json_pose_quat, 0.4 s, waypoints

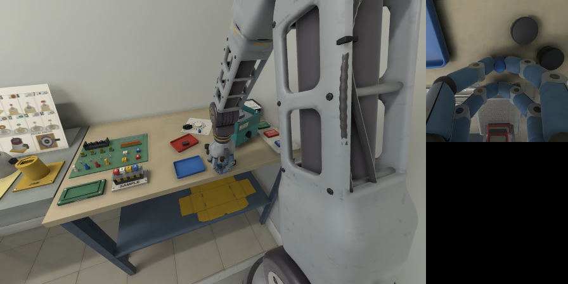R 719 -11 19, 0 0 -100, -1 -100 0, 9, tips 18 -9 146, 18 16 146, -18 6 146, -18 -4 146. Base. Head -19 39. Camera 321 162 502, 74 -26 -63, -33 -94 0
{"arm": {"position": [0.719, -0.011, 0.019], "rotation": [0.002, -1.000, 0.004, -0.001], "gripper": 0.009, "thumb": [0.018, -0.009, 0.146], "index": [0.018, 0.016, 0.146], "middle": [-0.018, 0.006, 0.146], "ring": [-0.018, -0.004, 0.146]}, "base": [0.000, 0.000, 0.000], "head": [-0.334, 0.677]}

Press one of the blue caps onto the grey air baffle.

{"arm": {"position": [0.723, -0.014, 0.084], "rotation": [0.002, -0.994, -0.110, -0.001], "gripper": 0.000, "thumb": [0.018, 0.007, 0.138], "index": [0.018, -0.008, 0.135], "middle": [-0.018, -0.016, 0.133], "ring": [-0.018, 0.019, 0.132]}}
